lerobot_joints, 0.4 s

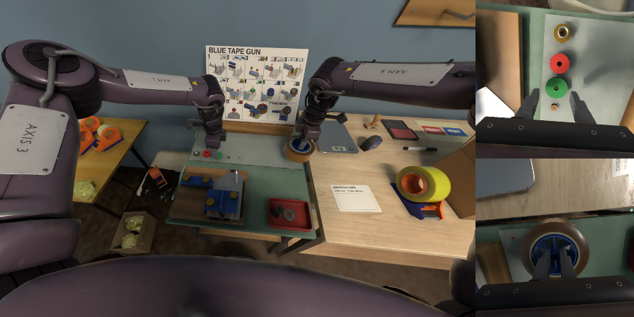R joints 114 25 -129 77 -66 27 51, 583 -202 963, 0 0 -100, -100 0 0, 15. L joints 107 20 -126 81 -63 20 60, 559 139 915, 0 0 -100, 100 0 0, 51. Torso joints 735. Base. Head 6 53. Camera 132 7 1438, 60 6 -80, 10 -100 0
{"right_j1.pos": 113.6, "right_j2.pos": 24.7, "right_j3.pos": -129.5, "right_j4.pos": 76.9, "right_j5.pos": -66.0, "right_j6.pos": 27.1, "right_j7.pos": 50.5, "right_grip.pos": 14, "left_j1.pos": 107.3, "left_j2.pos": 20.5, "left_j3.pos": -125.7, "left_j4.pos": 80.6, "left_j5.pos": -63.0, "left_j6.pos": 20.4, "left_j7.pos": 60.0, "left_grip.pos": 47, "t1.pos": 734.9, "forward.pos": 0.0, "left.pos": 0.0, "turn_left.pos": 0.0, "pan.pos": 5.7, "tilt.pos": 52.6}

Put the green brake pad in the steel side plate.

{"right_j1.pos": 113.6, "right_j2.pos": 24.7, "right_j3.pos": -129.5, "right_j4.pos": 76.8, "right_j5.pos": -66.0, "right_j6.pos": 27.2, "right_j7.pos": 50.5, "right_grip.pos": 8, "left_j1.pos": 107.0, "left_j2.pos": 20.4, "left_j3.pos": -125.8, "left_j4.pos": 80.4, "left_j5.pos": -62.8, "left_j6.pos": 20.2, "left_j7.pos": 60.0, "left_grip.pos": 47, "t1.pos": 734.9, "forward.pos": 0.0, "left.pos": -0.1, "turn_left.pos": 0.0, "pan.pos": 5.8, "tilt.pos": 52.6}
